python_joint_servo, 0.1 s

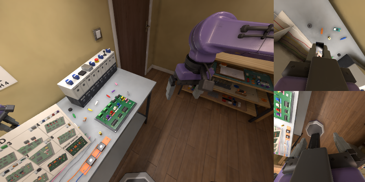R joints 163 44 45 117 -10 -104 83, 382 -186 1241, 0 0 -100, 0 -100 0, 94. L joints 158 32 -39 96 1 -53 66, 382 600 1042, 2 4 -100, 100 3 2, 25. Torso joints 830. Base. Camera 129 -3 1545, 68 -3 -74, -5 -100 0
right.servo_j([2.850, 0.770, 0.791, 2.046, -0.175, -1.809, 1.452])
right.gripper.move(0.094)
left.servo_j([2.762, 0.561, -0.680, 1.673, 0.014, -0.921, 1.159])
left.gripper.move(0.025)
torso.move(0.830)
base.move(0.000, 0.000, 0.000)

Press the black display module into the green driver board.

right.servo_j([2.850, 0.772, 0.791, 2.047, -0.176, -1.808, 1.451])
left.servo_j([2.765, 0.492, -0.554, 1.721, -0.016, -0.954, 1.110])
left.gripper.move(0.000)
